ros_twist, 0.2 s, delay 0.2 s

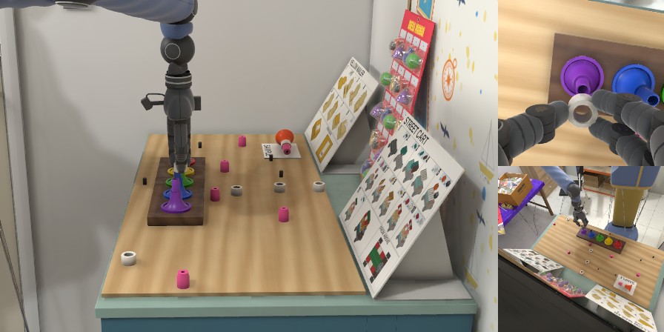R 611 -362 152, 1 1 -100, 14 99 1, 19, tips 0 -23 176, 15 20 178, -15 19 178. Base. Camera 316 -2031 695, 25 92 -31, 96 -26 1

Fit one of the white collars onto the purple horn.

twist: {linear: {x: -0.033, y: 0.006, z: -0.023}, angular: {x: 0.05, y: 0.01, z: 0.00}}
gripper: {position: 0.005}
thumb: {thumb_x: 0.000, thumb_y: 0.000, thumb_z: 0.000}
index: {index_x: 0.000, index_y: 0.000, index_z: 0.000}
middle: {middle_x: 0.000, middle_y: 0.000, middle_z: 0.000}
cmd_vel: {linear: {x: 0.000, y: 0.000}, angular: {z: 0.00}}
